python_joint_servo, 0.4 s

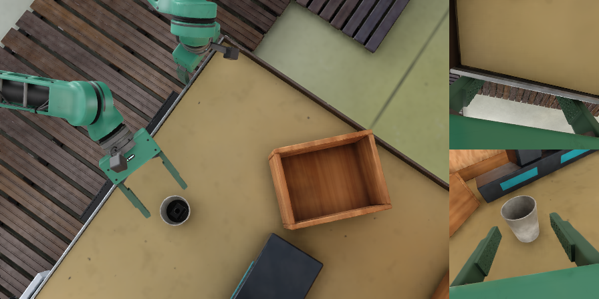R joints -23 -13 -5 115 112 58 42, 517 -170 1088, 89 -27 -37, -29 -96 0, 82. L joints -15 -16 25 93 135 126 150, 380 137 973, 0 0 -100, 0 -100 0, 104. Torso joints 506. Camera 631 -144 2065, -7 13 -99, 82 57 1
right.servo_j([-0.407, -0.222, -0.083, 2.009, 1.963, 1.004, 0.739])
right.gripper.move(0.082)
left.servo_j([-0.255, -0.284, 0.432, 1.617, 2.363, 2.202, 2.618])
left.gripper.move(0.104)
torso.move(0.506)

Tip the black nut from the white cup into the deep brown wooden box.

right.servo_j([-0.342, -0.124, -0.093, 1.880, 2.004, 0.912, 0.756])
right.gripper.move(0.046)
left.servo_j([-0.255, -0.284, 0.432, 1.617, 2.363, 2.203, 2.618])
